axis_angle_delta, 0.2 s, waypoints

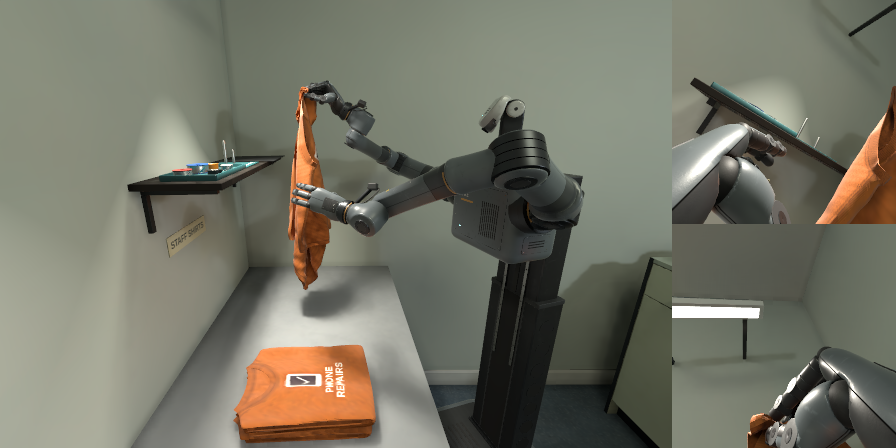R 587 -344 843, 99 11 4, 3 -58 82, 2, tips 18 30 124, 24 49 124, 6 49 125, -13 48 121. L 615 -128 525, 4 -99 -16, -91 3 -42, 96, tips 17 13 122, 29 -106 123, 6 -107 125, -18 -107 121. Base. Camera 808 785 722, -26 -92 -29, -96 27 -2

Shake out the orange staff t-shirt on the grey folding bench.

right position: -0.1 0.1 0.0; rotation: -0.71 -0.65 0.26 0.1; gripper: 0.0; thumb: 0.2 2.8 -1.0; index: -0.1 -1.7 -0.8; middle: 0.0 -0.8 -0.4; ring: 0.0 0.1 0.0
left position: 0.0 -0.5 -1.2; rotation: -0.38 0.92 0.09 12.1; thumb: 0.0 0.0 0.0; middle: 0.0 0.0 0.0
base: 0.0 0.0 0.0
